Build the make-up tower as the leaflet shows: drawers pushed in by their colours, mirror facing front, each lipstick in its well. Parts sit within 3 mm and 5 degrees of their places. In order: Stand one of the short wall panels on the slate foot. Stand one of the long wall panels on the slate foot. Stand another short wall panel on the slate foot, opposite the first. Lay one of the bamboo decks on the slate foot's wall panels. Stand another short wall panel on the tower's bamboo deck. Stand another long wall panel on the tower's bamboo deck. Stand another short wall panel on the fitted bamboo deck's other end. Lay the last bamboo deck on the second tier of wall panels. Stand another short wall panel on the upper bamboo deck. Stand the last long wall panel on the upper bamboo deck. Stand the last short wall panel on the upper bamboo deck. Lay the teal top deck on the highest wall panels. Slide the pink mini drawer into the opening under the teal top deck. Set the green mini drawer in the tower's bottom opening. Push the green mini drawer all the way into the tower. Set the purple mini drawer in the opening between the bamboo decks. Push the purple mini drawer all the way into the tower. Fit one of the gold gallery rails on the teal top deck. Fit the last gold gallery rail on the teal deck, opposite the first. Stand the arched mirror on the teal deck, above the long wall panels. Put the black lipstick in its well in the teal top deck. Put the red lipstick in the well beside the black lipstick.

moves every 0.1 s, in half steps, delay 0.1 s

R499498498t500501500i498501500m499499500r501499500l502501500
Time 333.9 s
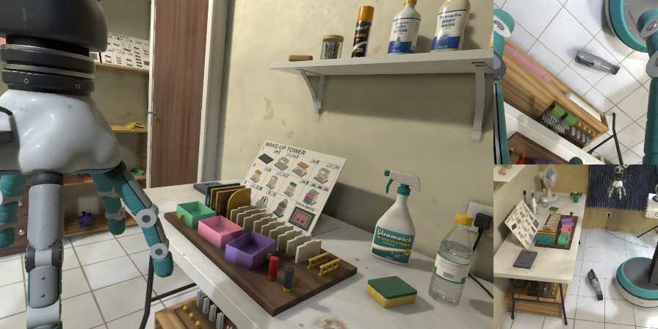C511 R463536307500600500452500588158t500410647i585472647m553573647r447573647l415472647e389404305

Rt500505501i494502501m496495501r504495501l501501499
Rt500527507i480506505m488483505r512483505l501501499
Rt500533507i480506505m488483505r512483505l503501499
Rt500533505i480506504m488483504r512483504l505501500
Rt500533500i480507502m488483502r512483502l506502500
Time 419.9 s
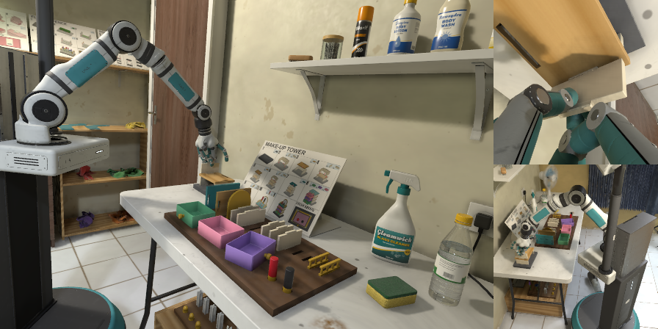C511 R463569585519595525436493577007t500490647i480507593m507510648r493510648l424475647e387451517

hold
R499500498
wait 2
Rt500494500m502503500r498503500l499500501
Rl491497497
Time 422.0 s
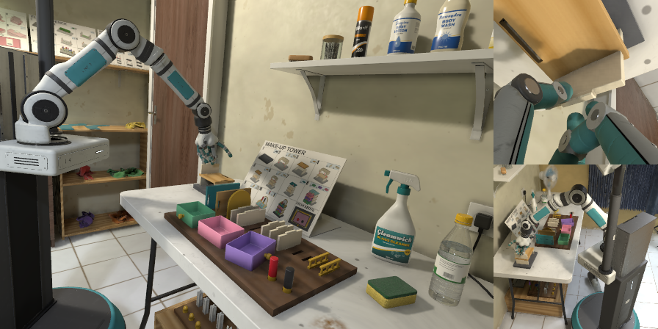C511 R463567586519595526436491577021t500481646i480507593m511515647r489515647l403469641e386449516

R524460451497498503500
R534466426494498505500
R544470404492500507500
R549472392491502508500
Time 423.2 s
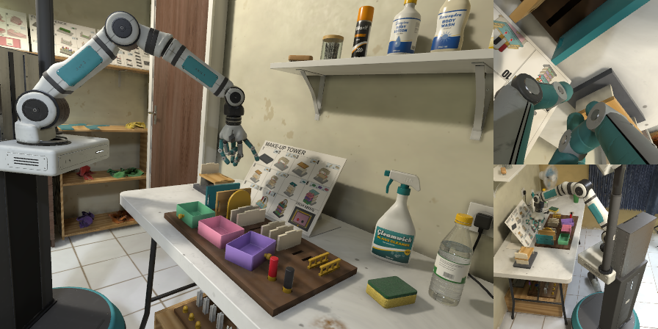C511 R492553526506599515439491579021t500481646i480507593m511515647r489515647l402468640e398450494

R554522385497500508500
R554532388498500510500
R549546392501500510500
R546558400501498510500
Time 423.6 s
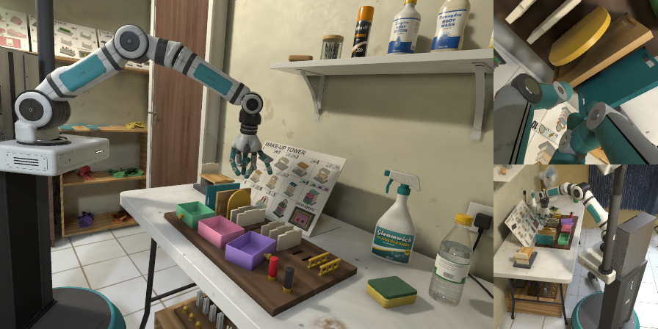C511 R505559498497599513440488579021t500481646i480507593m511515647r489515647l402468640e409460485

R539566416501496507500
R530568434501496507500
R519558457501496504500
R509544477500498503500
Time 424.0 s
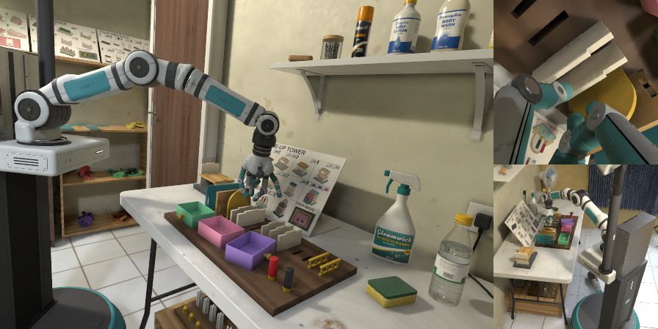C511 R513573482490598514439482578021t500481646i480507593m511515647r489515647l402468640e421478477

R502520490
R499504496
hold
hold
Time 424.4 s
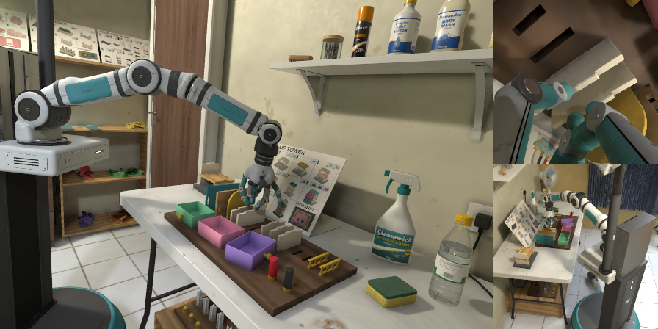C511 R514578480489598514439482577021t500481646i480507593m511515647r489515647l402468640e423485475

R499508498
R499516496499500498500
R499522496
R499522498
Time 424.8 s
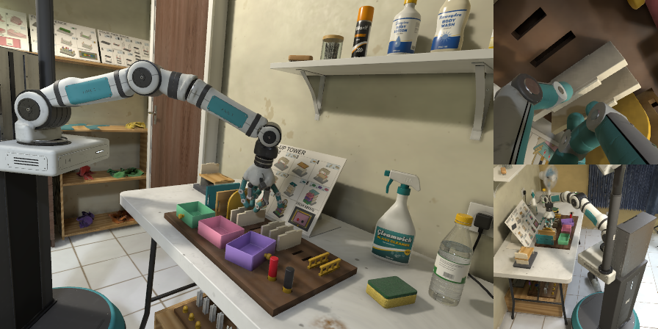C511 R514580479489599514439483577021t500481646i480507593m511515647r489515647l402468640e424485475

R497522500
R497520500
R499512498
R499504498
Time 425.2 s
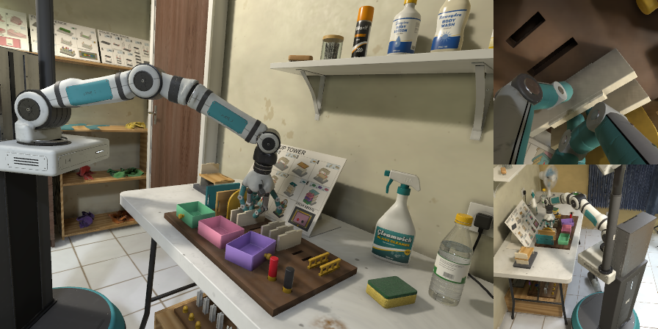C511 R514585480489599513439483577021t500481646i480507593m511515647r489515647l402468640e425488475

hold
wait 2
Rt500507500m497496500r503496500
hold
Rt500507500
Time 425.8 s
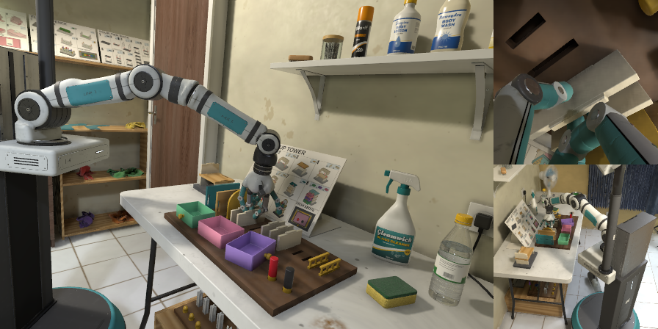C511 R514586480490599513439483577019t500483647i480507593m510514647r490514647l402468640e425488475

Rt500504500m497496499r503496500
Rm496495498r503496499
Rt500503500r503496499
Rt500504499m496495498r503495498
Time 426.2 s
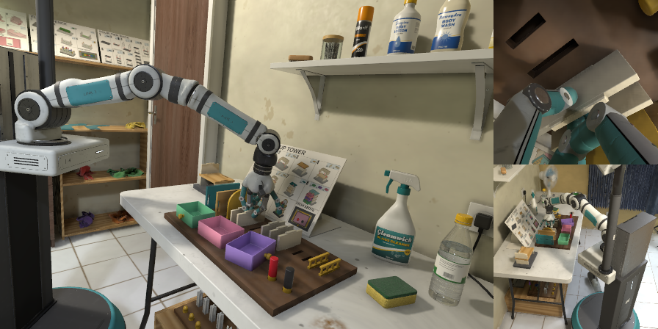C511 R514586480490599513439483577010t500489647i480507593m508511647r492511647l402468640e425488475

Rt500506498m496495498r504495498
Rt500507496
Rt500507495m496495497
Rt500507494
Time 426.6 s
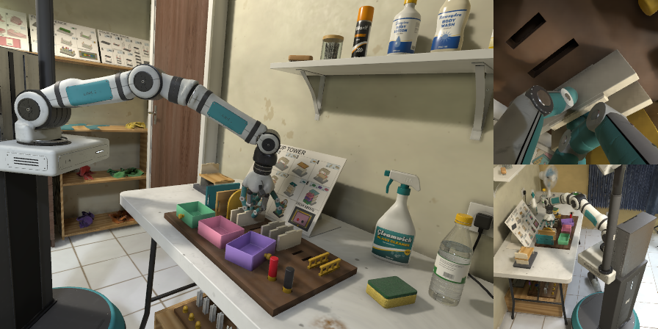C511 R514586480490599513439483577007t500489648i480507593m507510648r493510648l402468640e425488475

hold
hold
hold
R499484498
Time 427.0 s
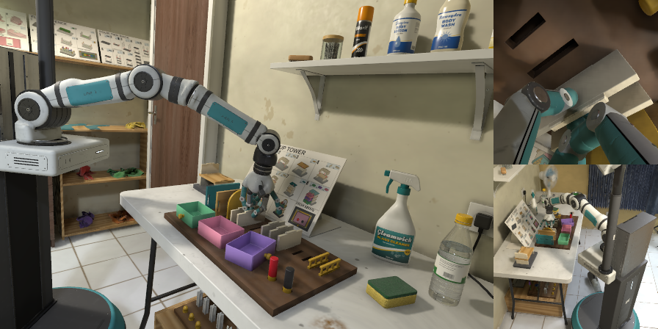C511 R514586480490599513439483577007t500489646i480507593m507509648r493509648l402468640e425488475

R499466498499502498500
R498442501497510497500
R497424508497518497500
R495404525495534494500
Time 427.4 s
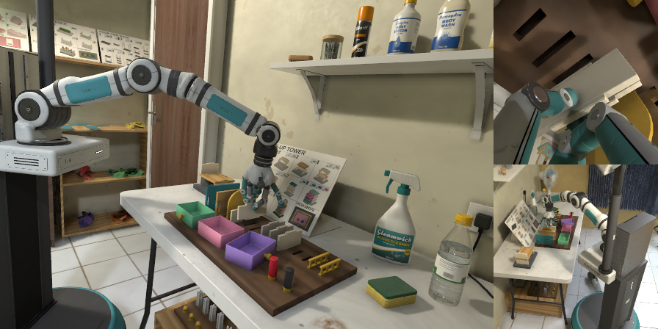C511 R514579480491599513441484579007t500489646i480507593m507509648r493509648l402468640e423484476

R490390543493546492500
R485386563495554491500
R480394575497556490500
R473406589499556490500
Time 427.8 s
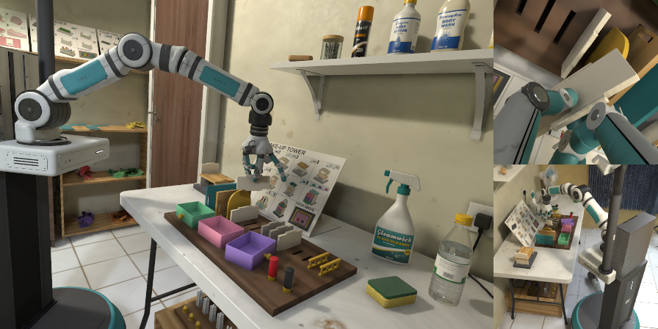C511 R512554491502599510474491596007t500489646i480507593m507509648r493509648l402468640e414467480

R470418600503556492500
R466432608505556493500
R463448614506554495500
R460466619509552495500
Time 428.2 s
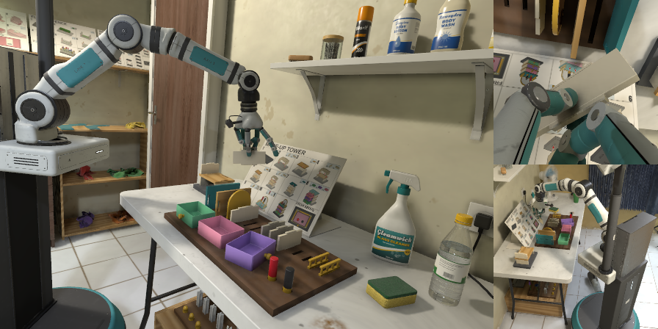C511 R506538513513599509515490598007t500489646i480507593m507509648r493509648l402468640e402453489

R458482623511550498500
R457500622511546501500
R457516622510544502500
R457534616510542505500
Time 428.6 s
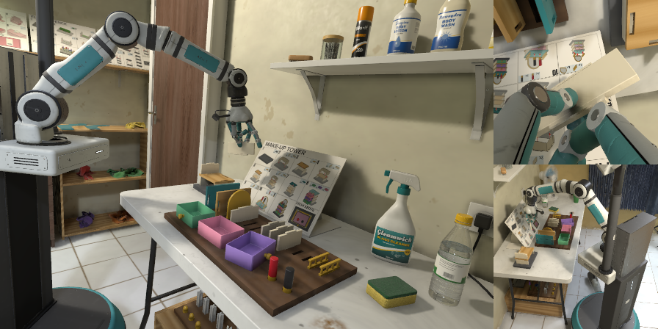C511 R498536540517598510548483586007t500489646i480507593m507509648r493509648l402468640e395449498

R458548610508538506500
R460564603507534508500
R462576596505530506500
R467580578504524507500
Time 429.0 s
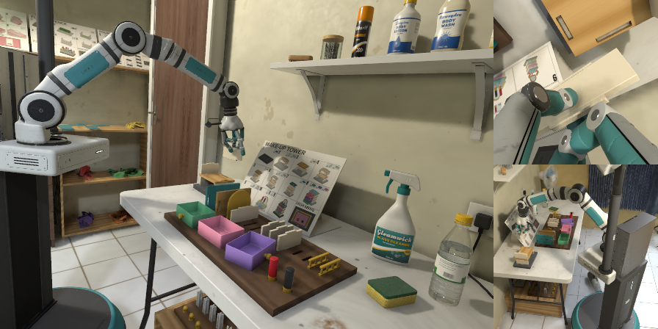C511 R489548565515598510571482568007t500489646i480507593m507509648r493509648l402468640e395453509

R473576560501518507500
R481562540500510506500
R487546522500502503500
R494522508
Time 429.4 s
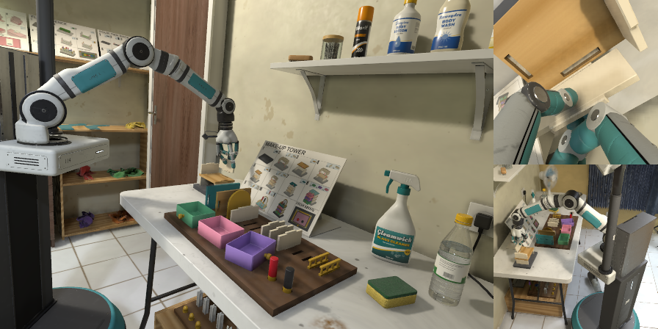C511 R484564577512599508579486560007t500489646i480507593m507509648r493509648l402468640e398461518

hold
hold
hold
R496502501503500497500
R493506504506500492500
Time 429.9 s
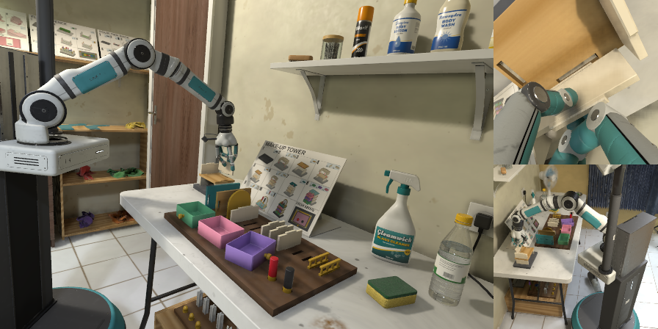C511 R484566578512599508579486560007t500489646i480507593m507509648r493509648l402468640e399463519

R490508503508500488500
R491506502506500489500
R493506501505500493500
R497508500
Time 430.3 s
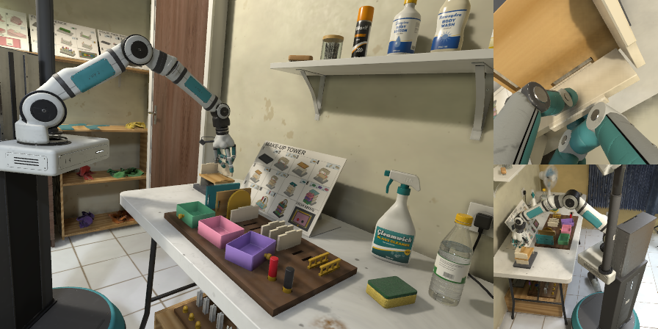C511 R483568579518597513577477559007t500489646i480507593m507509648r493509648l402468640e397460518

R499508498
R499506498
R497504497
R497504497
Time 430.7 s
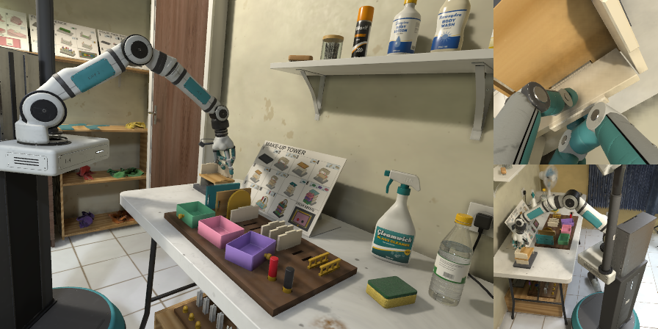C511 R483570579519597514577476559007t500489646i480507593m507509648r493509648l402468640e397460519

R497504497
R499502498
hold
hold
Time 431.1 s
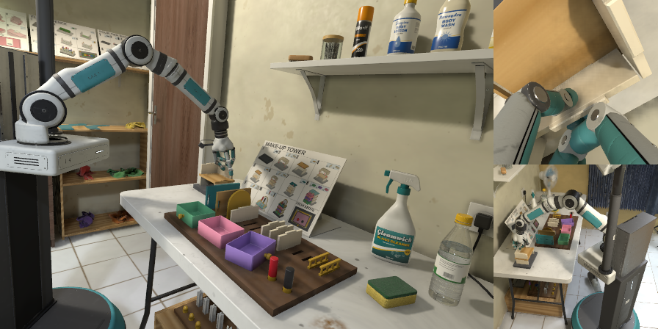C511 R482571579519597514577476559007t500490646i480507593m507509648r493509648l402468640e397461519

hold
Rt500494499m503504500r497504500l510503505
Rl509503504
Rt500494499l508503504
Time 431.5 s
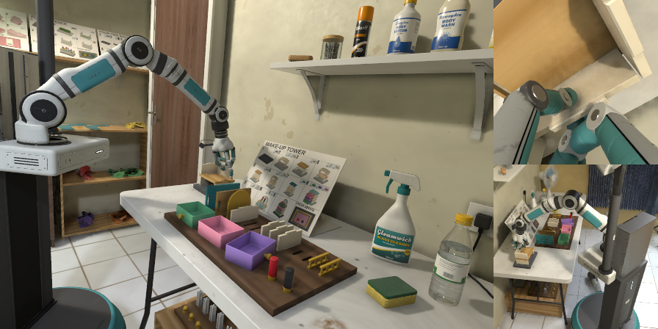C511 R482571579519597514577476559010t500487645i480507593m507510647r493510648l406469642e397461519

Rt500496501m503504500r497504500l506502502
Rt500499502m503504500r497504500l506502502
Rt500501502
Rr499502499l505502501
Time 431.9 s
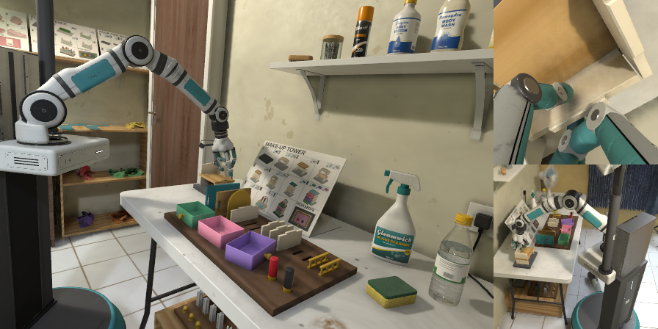C511 R482572579519597514577476559020t500483646i480507593m511515647r489515648l415472645e397461519

Rm501501499r499501499l504501501
Rl504501501
Rl504501501
hold
Rl503501500
R497496497l503501500
R497482497
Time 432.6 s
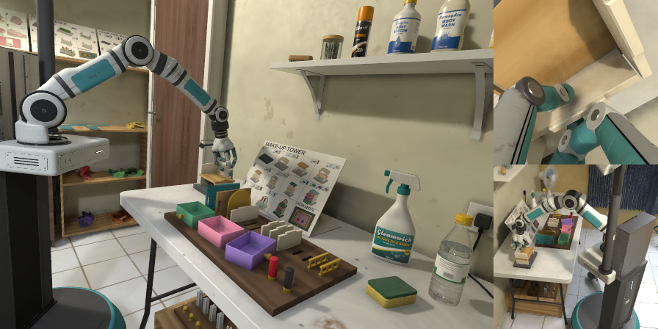C511 R482572579519597514577476559022t500484647i480507593m512516646r488516647l422474647e397461519

R497468497500502500500
R499456493500504500500
R503450485502506499500
R513456463503514500500
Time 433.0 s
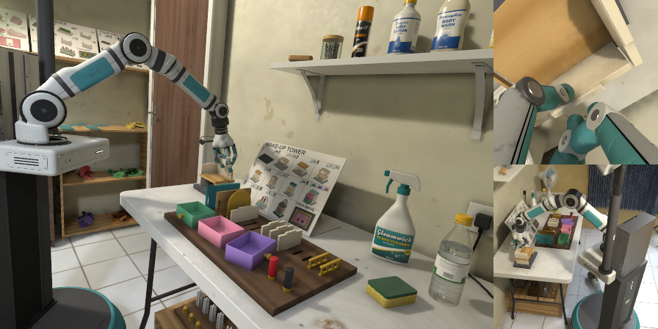C511 R482566578519597514578476558022t500484647i480507593m512516646r488516647l424475647e396458517

R522470439504526502500
R532480414504534502500
R538484396504540502500
R541488385504542505500
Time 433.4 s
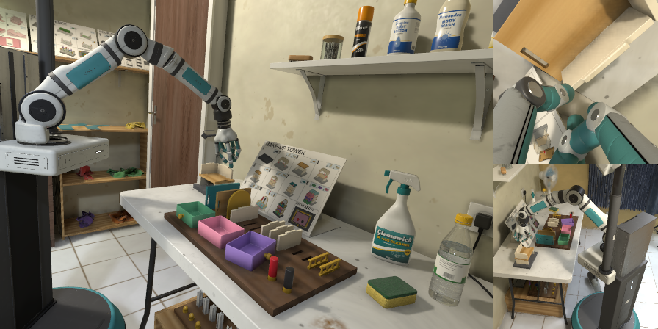C511 R487559566521597513587475543022t500484647i480507593m512516646r488516647l424475647e395454511

R543492381504544505500
R544496383504544502500
R544500383504542502500
R543504381504542502500
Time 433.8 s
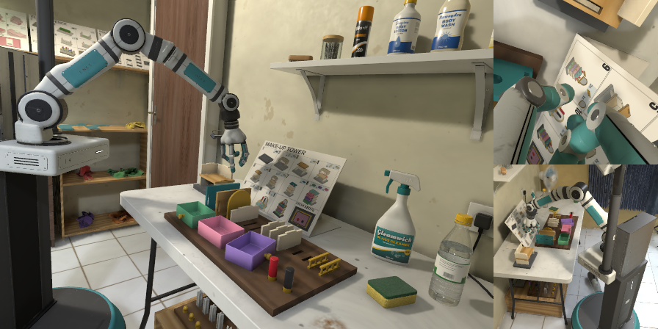C511 R497558541522597509597477512022t500484647i480507593m512516646r488516647l424475647e398452502

R543508381504542502500
R544510383504542499500
R544512383504540499500
R543514384504540499500
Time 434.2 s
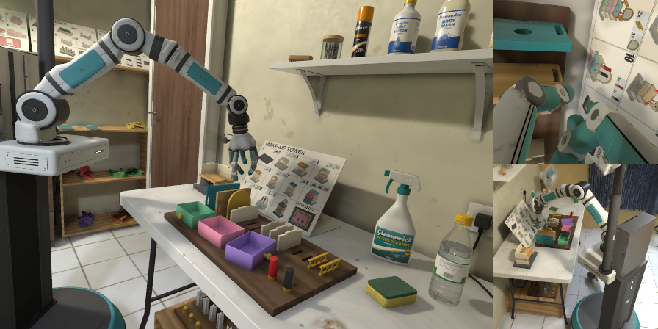C511 R507560516523597506595478480022t500484647i480507593m512516646r488516647l424475647e403454492

R543516384504540499500
R543520384504540499500
R543524384505540496500
R541528385505540496500
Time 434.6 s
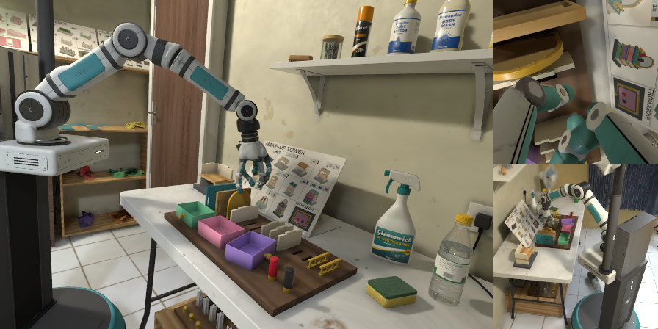C511 R517564490524597502585480451022t500484647i480507593m512516646r488516647l424475647e409460483

R541532388505540496500
R536536401505536496500
R530536419505530496500
R521532442505522496500
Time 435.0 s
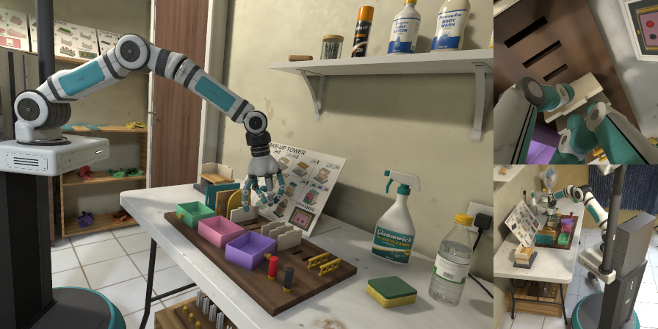C511 R526571467526596499567481428022t500484647i480507593m512516646r488517647l424475647e416470474

R511528464503514497500
R504516483
R500502494499502498500
hold
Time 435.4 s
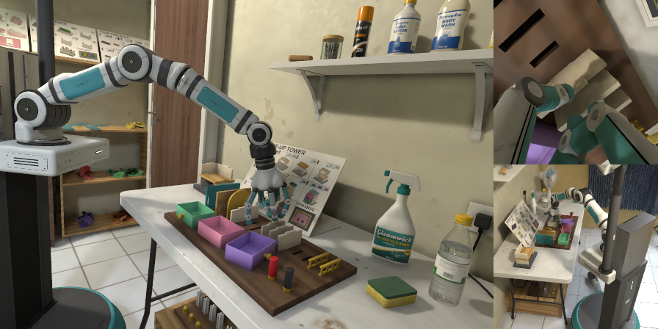C511 R530577458527596498558482420022t500484647i480507593m512516646r488517647l424475647e419476470

hold
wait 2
R497500500
hold
hold
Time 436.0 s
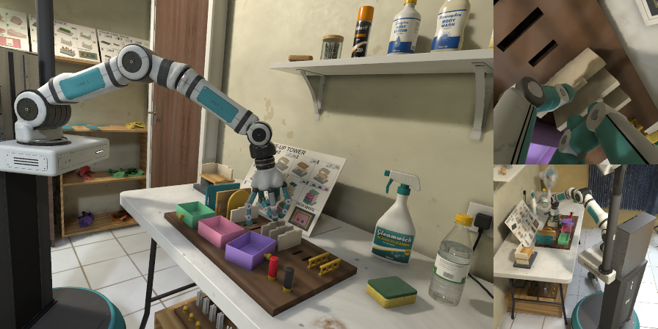C511 R530577458528596497557481420022t500484647i480507593m512516646r488517647l424475647e419476470

R497498500
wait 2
R498508501
R498518501
R498522501
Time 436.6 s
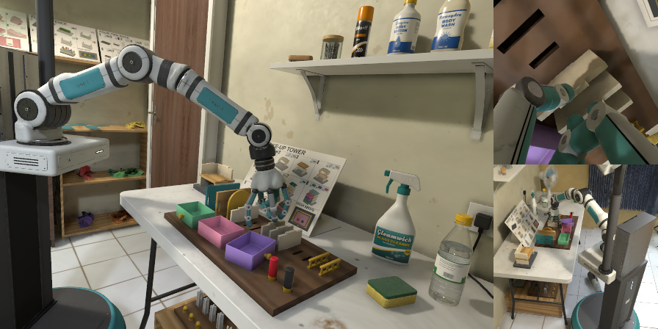C511 R530579458528596497558481420022t500484647i480507593m512516646r488517647l424475647e419476470

R498520501
R497518500
R499518498
R499512498
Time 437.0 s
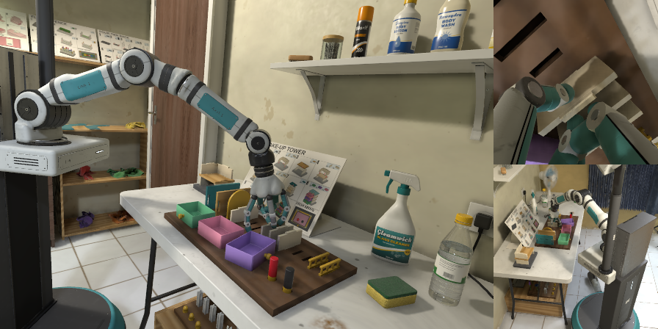C511 R530584459528596497558481420022t500484647i480507593m512516646r488517647l424475647e421479470

R499506498
hold
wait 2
Rt500506500m498497500r502497500
hold
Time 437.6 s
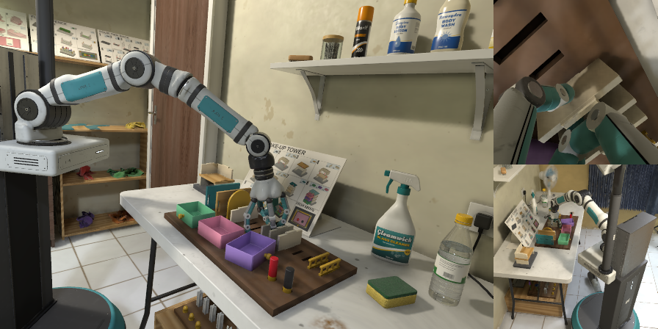C511 R530585458528596497558481420022t500484647i480507593m512516646r488517647l424475647e421480470

Rm498497500r502497500
Rm498497500r502497500
Rm497497500r502497500
Rm497497500r502497500
